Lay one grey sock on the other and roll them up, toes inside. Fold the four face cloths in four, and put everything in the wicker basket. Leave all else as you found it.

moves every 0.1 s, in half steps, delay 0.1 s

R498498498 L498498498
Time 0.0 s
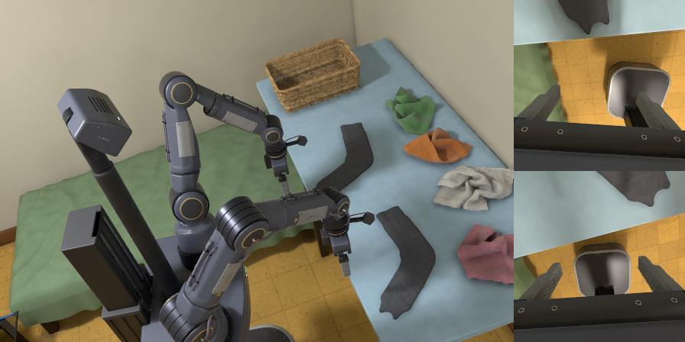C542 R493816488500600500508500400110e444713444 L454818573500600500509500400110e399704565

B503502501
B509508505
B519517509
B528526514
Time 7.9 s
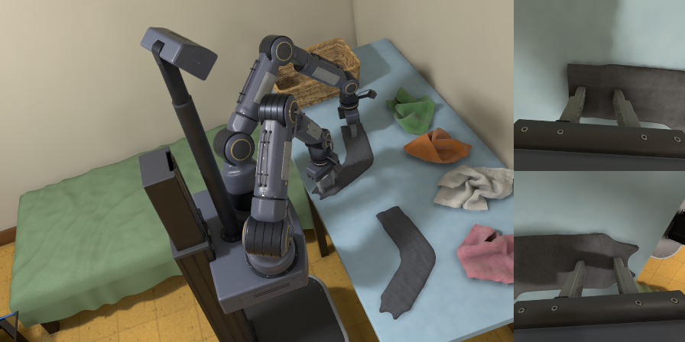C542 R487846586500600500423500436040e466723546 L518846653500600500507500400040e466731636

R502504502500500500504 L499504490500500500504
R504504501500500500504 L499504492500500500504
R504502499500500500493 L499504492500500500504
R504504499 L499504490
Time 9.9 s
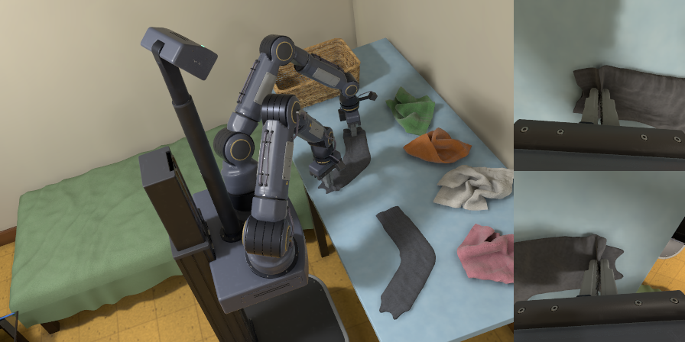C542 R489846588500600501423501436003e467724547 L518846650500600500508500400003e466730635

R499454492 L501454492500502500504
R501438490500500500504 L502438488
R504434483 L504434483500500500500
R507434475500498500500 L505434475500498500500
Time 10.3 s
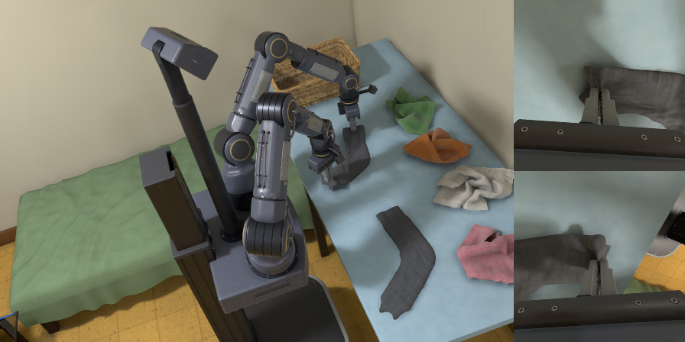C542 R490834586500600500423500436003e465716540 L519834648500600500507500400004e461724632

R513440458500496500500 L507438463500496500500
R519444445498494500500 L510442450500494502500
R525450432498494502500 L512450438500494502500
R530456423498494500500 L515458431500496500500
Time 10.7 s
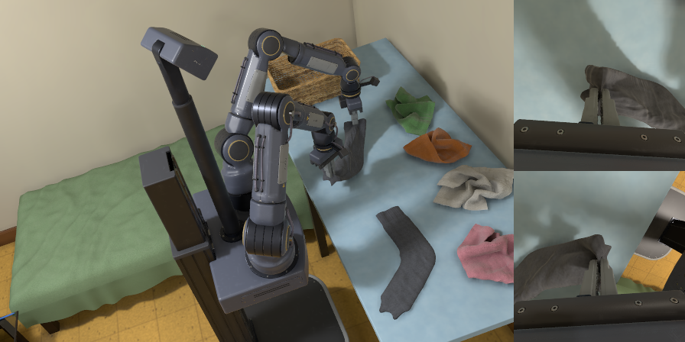C542 R493823578500600500426500433003e465710531 L521823640500600500510500401004e459719628

R530470419500496500500 L517470427500496500500
R528480420498494500500 L515480427500494500500
R528490422498494500500 L515490429500494500500
R528496424500494500500 L515496429500494500500
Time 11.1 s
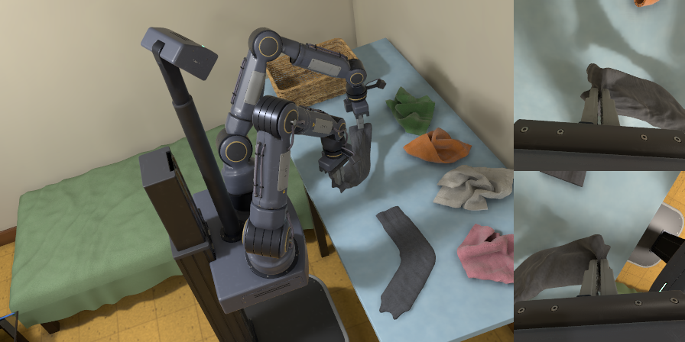C542 R500817561500600499428499430003e467704517 L524817625500600500514500401004e459715621

R527500426500496500500 L513500432500496500500
R527500426500496500500 L513500430500496500500
R527498426500496500500 L515498429498494500500
R527498426498494500500 L515498429498494500500
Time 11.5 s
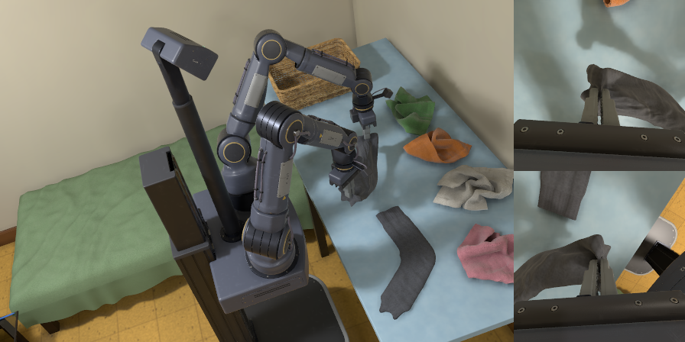C542 R506817545499600500431500428003e470701506 L528817610499600500518500402004e463714615

R526498424498494500500 L515498429500494500500
R526500424500494500500 L515498429
R528498424 L514498425500496498500
R526498424500496498500 L515500427500494498500
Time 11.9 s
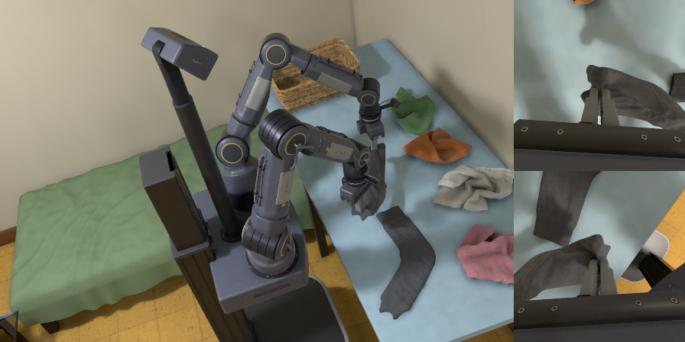C542 R512817529499600500434499425003e471700496 L531817595499600500521500402004e467715609

R526498422498494498500 L514500425500494500500
R528500422498494500500 L516498425500494500500
R528500424498496500500 L516498425500494500500
R528498422500496500500 L514498425
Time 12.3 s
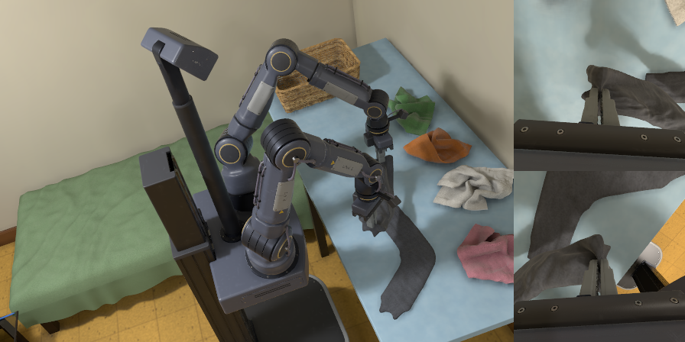C542 R518817513499600500437499423003e472700487 L535817579500600500526500403004e472716601

R528498420500494500500 L514500422500496500500
R528498420500494500500 L516498421500494498500
R528498420 L516498419500494498500
R528498420498496498500 L516498419500494500500
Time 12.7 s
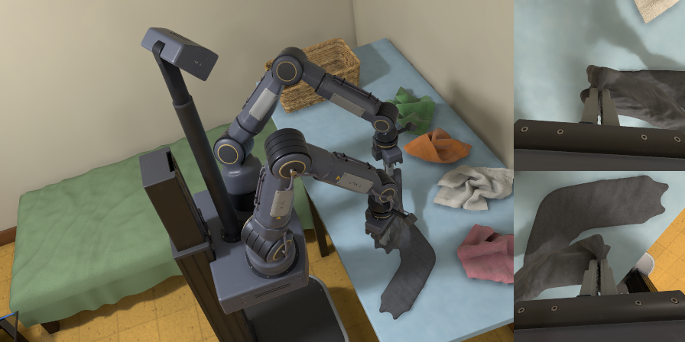C542 R524817495499600500439500420003e473701479 L539817562500600500529500404004e476718591

R529498417498494498500 L516500419500494500500
R530498419500494500500 L516500419500496500500
R525498426500496500500 L514498425500496500500
R520498437498496500500 L512498436498496500500
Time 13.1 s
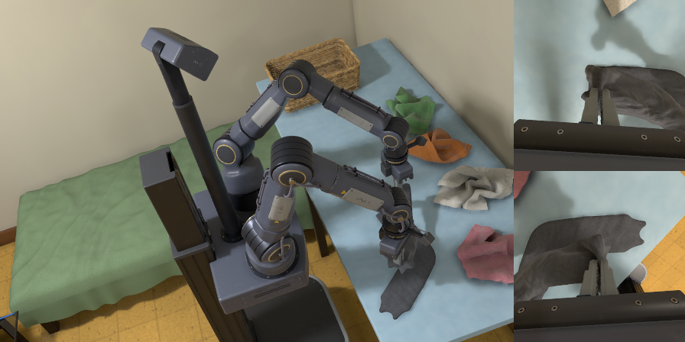C542 R531817478499600500442500418003e475702474 L542817544499600500532500405004e481723580

R516498454 L508498453498496498500
R510498468500498500500 L506498469
R504498483 L502498484
hold
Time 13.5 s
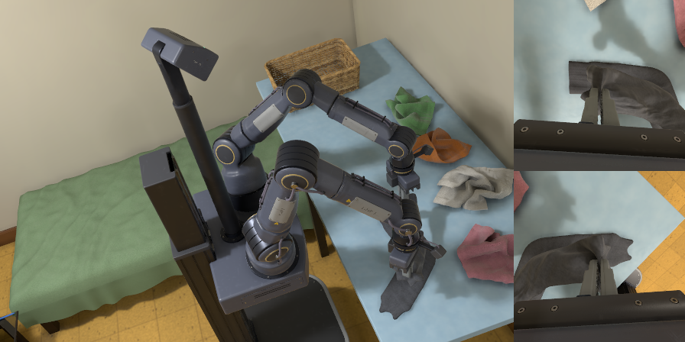C542 R534817468499600500444499417003e477704472 L544817535500600500535500406004e483726573

hold
hold
hold
hold
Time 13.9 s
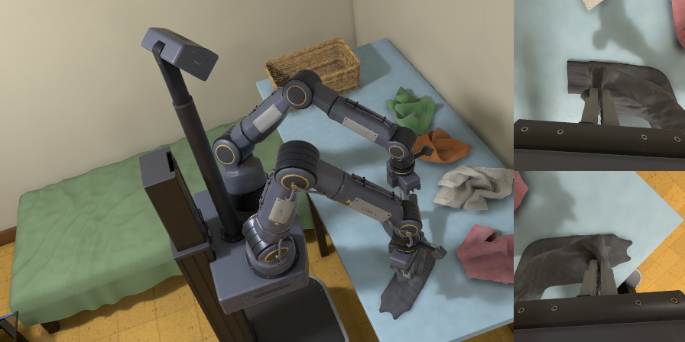C542 R534817468499600500444499417003e477704472 L544817534500600499535499406004e483727572

R497498504 L497498504
L497498506
R497498504
hold
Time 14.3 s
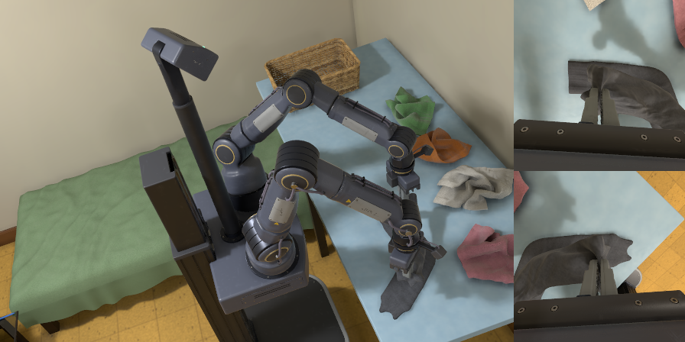C542 R534817468499600500444499417003e477704472 L544817535500600499535499406004e483726572

hold
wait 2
R504504501496498501500 L504504499504500501500
R512508500492498503500 L512510498508500503500
R520514499487500508500 L520516497515500504500
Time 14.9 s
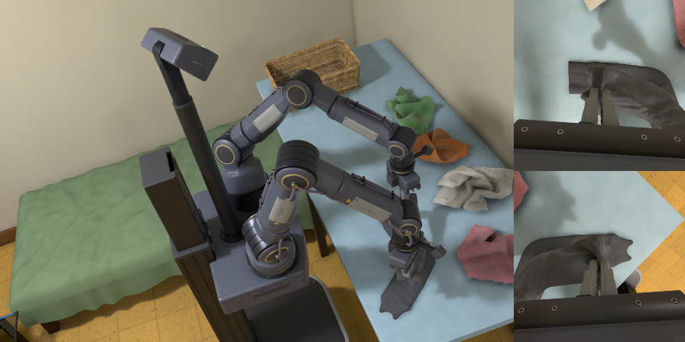C542 R534817469499600499444499417003e478704472 L545817535499600500535501406004e483727572

R522520497483500510500 L524518497519498506500
R520526497479500511500 L522524497523498507500
R514528498479500513500 L514528500525500509500
R504528499478500513500 L502528502527500509500
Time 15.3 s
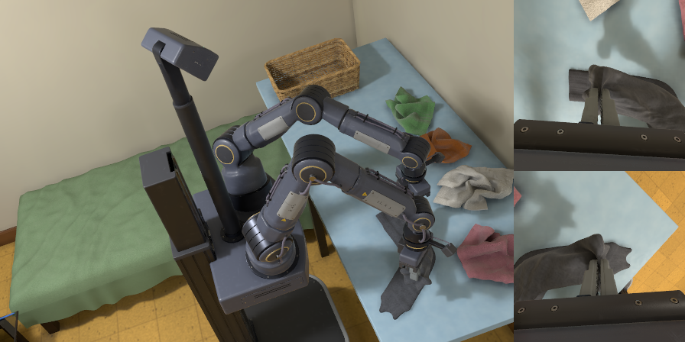C542 R540822468491599486445483418003e491710482 L550822534494599516535517408004e490741560

R490528499476500515500 L491526505525500509500
R476526503476500515500 L476526505525500509500
R469526506478500515500 L469528506525500509500
R467528506483500510500 L464530505519500508500
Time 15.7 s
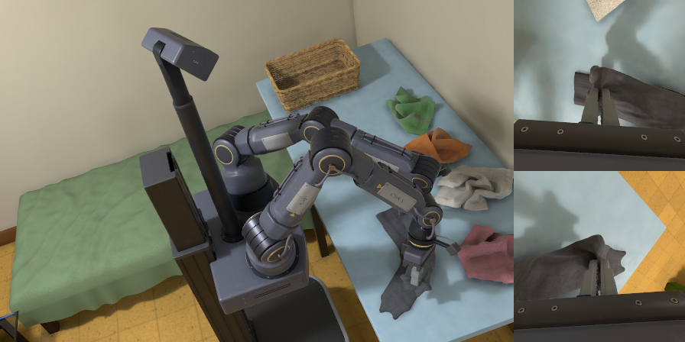C542 R538828468481594471447466422003e497714490 L549828535488594532533534412004e491749553

R467532506489500506500 L467532506513500504500
R467532506 L467532506
R469530506500500500500 L469532506500500500500
R476526505509500495500 L476526505490500497500e501476526
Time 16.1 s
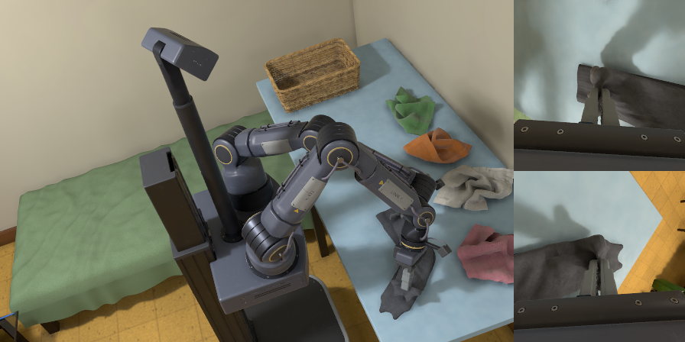C542 R531835469476590463450456426003e501718497 L542835535485590542532545416004e490751549

R482522504519500489500 L482522502481500492500e501464538
R486516504522500485500 L488516502475500491500e497458541
R488514504522500485500 L488514502475500491500
R492510501521500487500 L492510503477500491500
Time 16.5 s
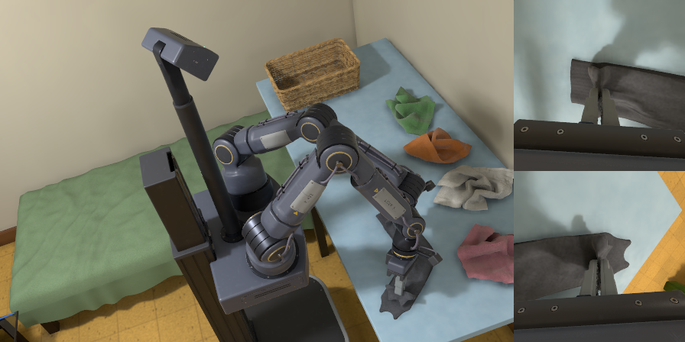C542 R528840470483595473447468422003e500716492 L538840536489594531533533412004e489744555

R496506501519500487500 L494506503479500491500
R498502500515500490500 L496502503483500494500
R498500500509500493500 L498500502490500497500
L500500502494500499500
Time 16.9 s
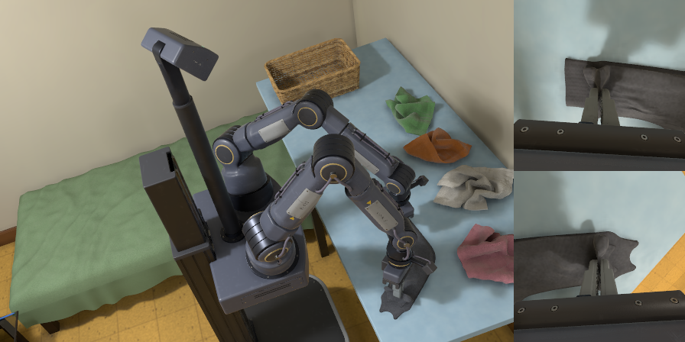C542 R527842470491599486445483418003e497714483 L537842536494599516534517408004e488738563

hold
hold
hold
hold
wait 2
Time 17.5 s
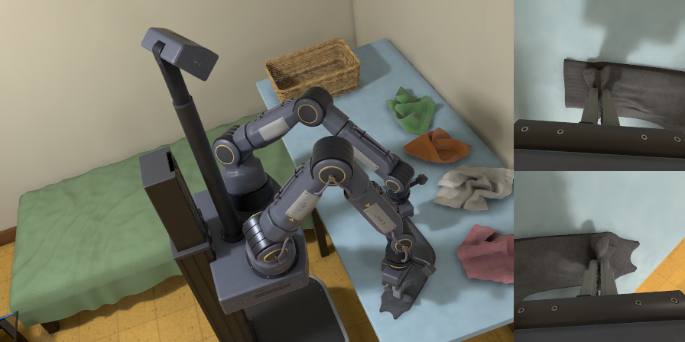C542 R527842469492599487445485418003e497714481 L537842536495599514534515407004e489737564

hold
L496498501
hold
L498498500
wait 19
R496502503506500497500 L498502500496500497500
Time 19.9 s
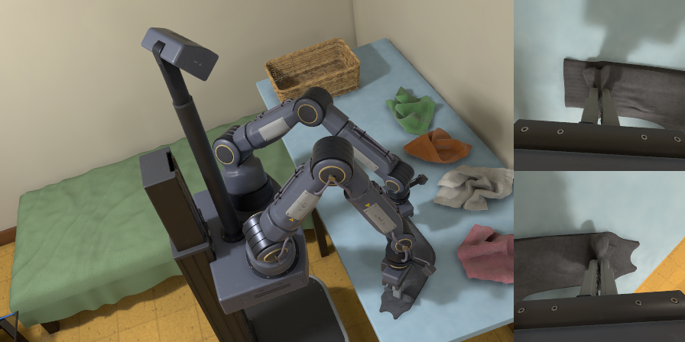C542 R527842469492599487445485418003e497714481 L537842536495599514534515407004e489737564

R496504503511500494500 L498504500489500495500
R496504503513500492500 L496504501487500494500
R497504504511500492500 L496504501487500494500
R494506503511500492500 L498504502487498496500
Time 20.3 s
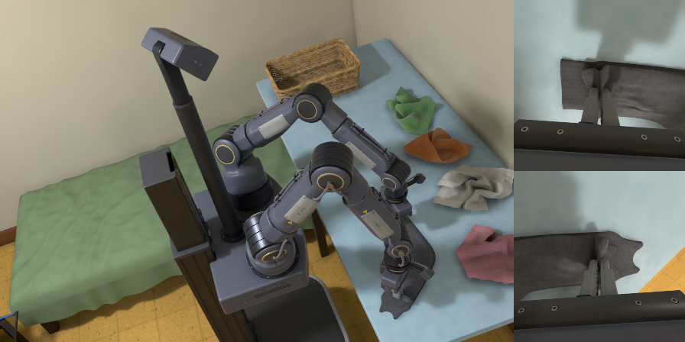C542 R527843470496600495444493417003e496714477 L537843536498600507535507406004e488736567

R496504503511500492500 L498504502487498496500
R498502502
hold
hold
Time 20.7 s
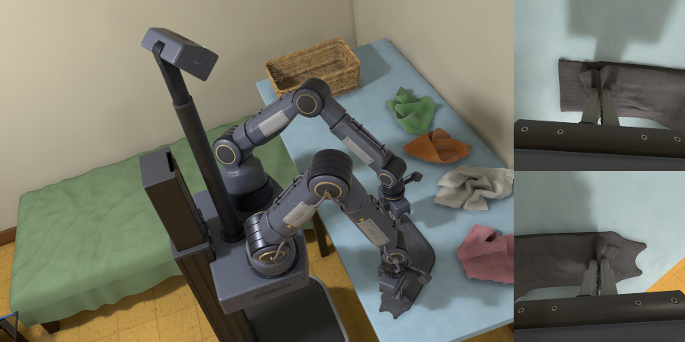C542 R526845470500600501444500417003e494714471 L537844536501600500536500407004e488734571

hold
R496498497500500500540 L497500504500502500540
R493498495500500500540 L495500509
R493498495500500500540 L495500509
R493498493500500500535 L495498509
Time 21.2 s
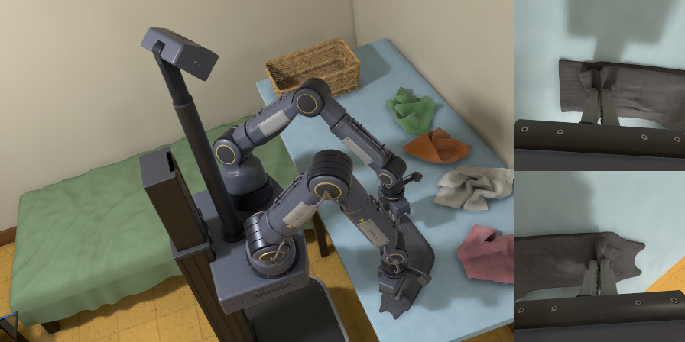C542 R526845469500600500444500417009e494714471 L537844537500600500535500406004e488734571

R493498493 L495498511
R493498493 L495498511
R493498495 L495498509
R493498495 L495498509
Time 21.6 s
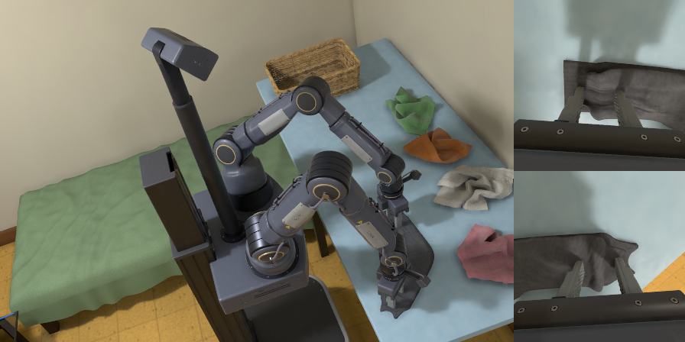C542 R525845468500600501444500417044e494714470 L536844539500600500535500406044e488733572

hold
hold
R498498500
hold
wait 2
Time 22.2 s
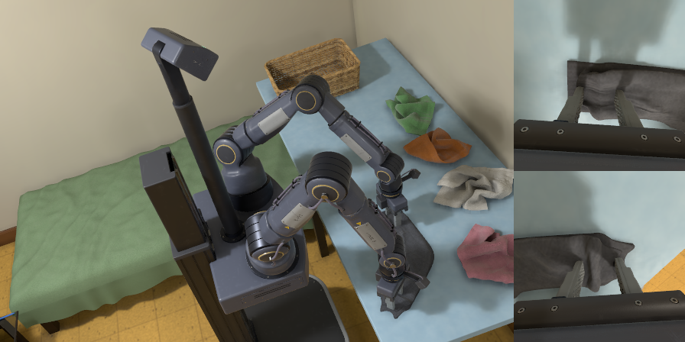C542 R524845467500600501444500417044e493714469 L536844540500600500535500406044e488733573

L497484504
L495464507
L493444511
L492432517
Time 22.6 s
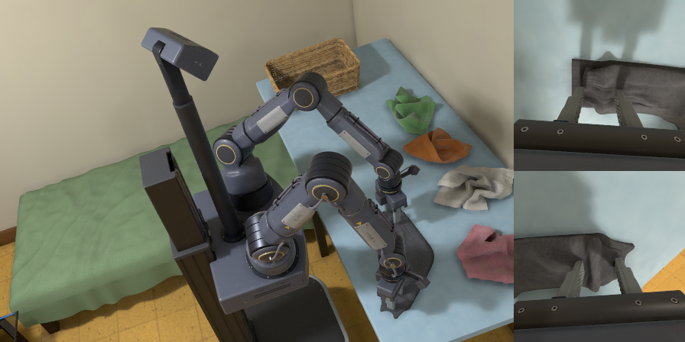C542 R524845467500600501444500417044e493714469 L536840540500600500535500406044e487731574

L488426528500498500500
L481430537500494500500
L474438550500492500500
L468442563500492500500
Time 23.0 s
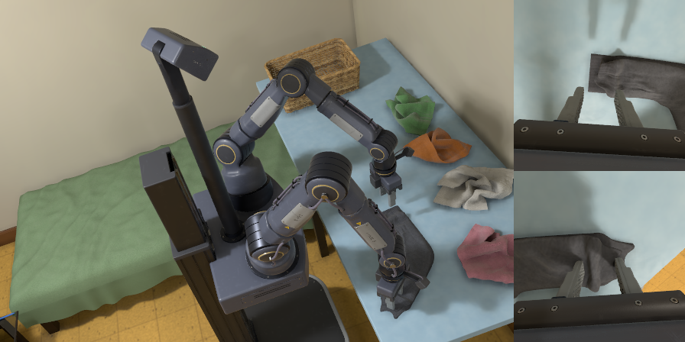C542 R524845467500600501444500417044e493714469 L533825547501600500537500407044e480721580

L460448576500492500500
L456454582500492500500
L453458589500492502500
L450460593500492502500
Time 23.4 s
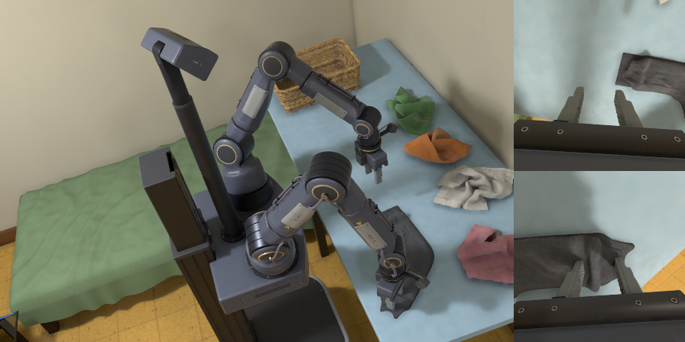C542 R524844467500600501444500417044e493714469 L525814563501600500543499410044e468712591

L446462598500492500500
L448466596500492500500
L449470591500492502500
L451470591500490502500
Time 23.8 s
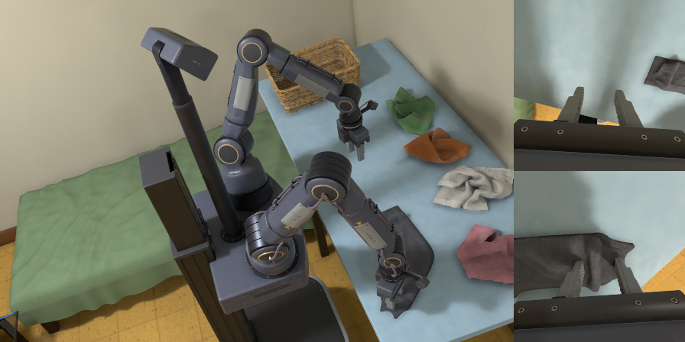C542 R524844467500600501444500417044e493714469 L514807583501600499548499412044e453705602

L453472589500488502500
L455472585500486500500
L455474585502484500500
L455474587502482500500
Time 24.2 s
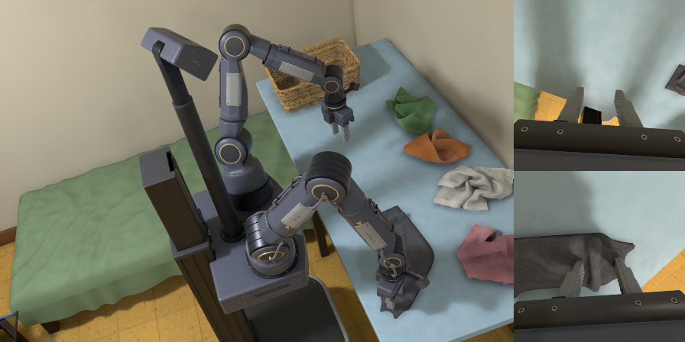C542 R524844467500600501444500417044e493714469 L504801602501600499556499417044e439702610

L457476586500484500500
L455476587500484502500
L455478587500484502500
L455478587500484500500
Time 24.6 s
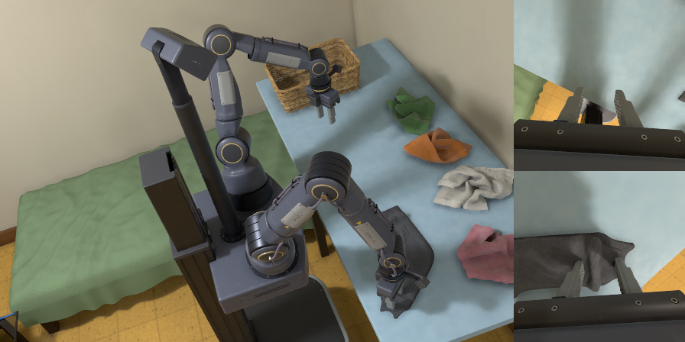C542 R524844467500600501444500417044e493714469 L495796621500600499566500425044e427701614

L453480589500484500500
L453482589502484500500
L455484589502484500500
L453484589500484500500
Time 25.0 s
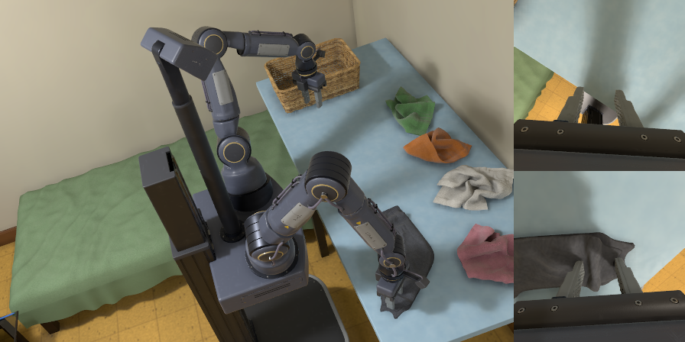C542 R524844467500600501444500417044e493714469 L486792640501600500574499433044e419701615

L458488580500486500500
L463492569502488502500
L473494554502490502500
L481496537500492500500
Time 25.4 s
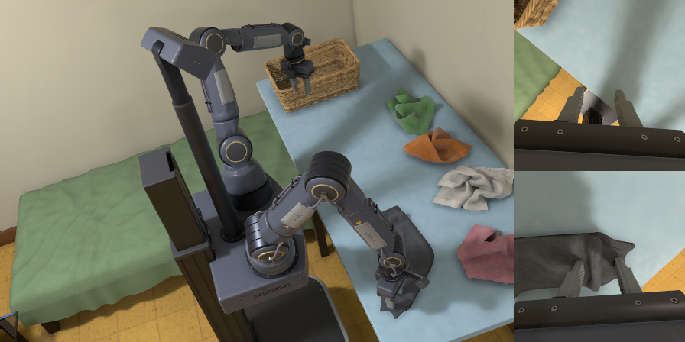C542 R524844467500600500444500417044e493714469 L477790656500600500581500441044e418701615

L488498518
hold
hold
hold
hold
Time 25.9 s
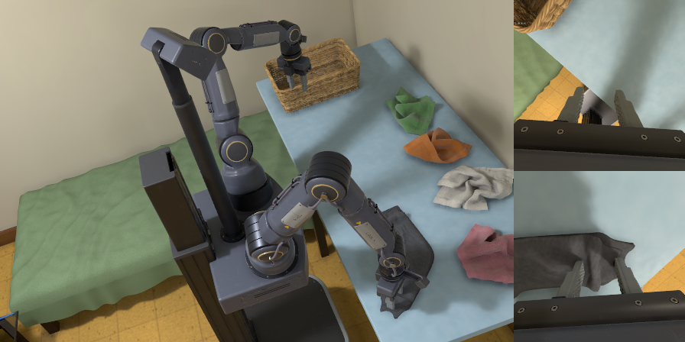C542 R524844467500600500444500417044e493714469 L476790660500600499582500443044e418701615

hold
L500498498
hold
hold
L498500498
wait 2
R498502498502500498500
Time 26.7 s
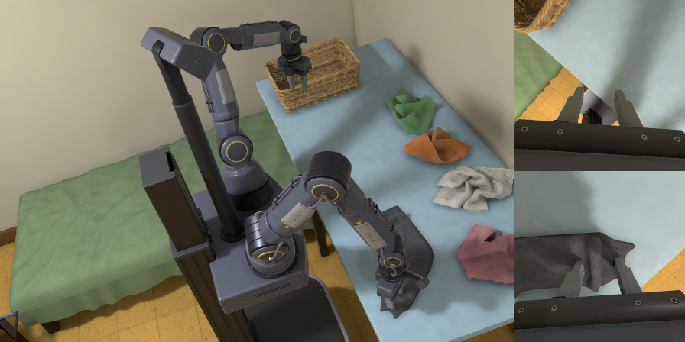C542 R524844467500600500444500417044e493714469 L476790659500600499582500443044e418701615

R498506498504500497500
R498506498504500497500
R498506500504500497500
R498506500
